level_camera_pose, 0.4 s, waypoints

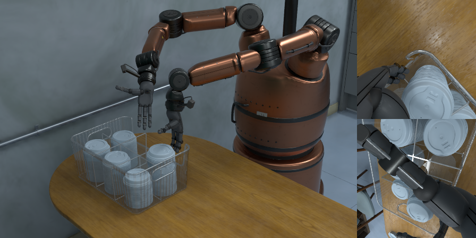R -138 752 1656, 3 -8 -100, -5 100 -8, 81, tips 103 1 26, 22 121 81, 4 129 86, -14 121 82. L -53 843 1548, -49 61 -62, -37 -79 -48, 81, tips 13 28 92, 18 -107 92, 3 -108 93, -10 -108 90. Camera 1615, -1 44 90, 100 2 0
R465688664503492400495600492081t500500500i500500500m500500500r500500500 L487711637451561438463421452081t500500500i500500500m500500500r500500500

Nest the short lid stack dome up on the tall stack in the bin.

R468683668 L492708644448557436465418456081t499500499
